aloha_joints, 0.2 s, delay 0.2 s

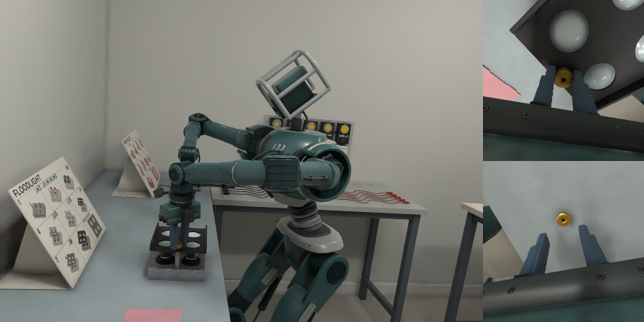R joints 107 56 -117 129 -90 74 -2, 348 -210 86, 0 1 -100, 95 -30 0, 42. L joints 102 37 -108 100 -82 78 -9, 466 154 108, -1 -1 -100, -93 -36 1, 23. Torso joints 353. Base. Camera 752 1159 574, -41 -89 -20, -91 40 9
[1.779, 0.648, -1.883, 1.738, -1.426, 1.359, -0.157, 0.21, 1.864, 0.982, -2.035, 2.247, -1.578, 1.293, -0.034, 0.38, 0.353, 0.000, 0.000, 0.000]

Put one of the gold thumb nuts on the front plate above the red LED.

[1.749, 0.661, -1.852, 1.739, -1.448, 1.370, -1.075, 0.14, 1.863, 0.981, -2.035, 2.245, -1.578, 1.292, -0.034, 0.39, 0.354, 0.000, 0.000, 0.000]
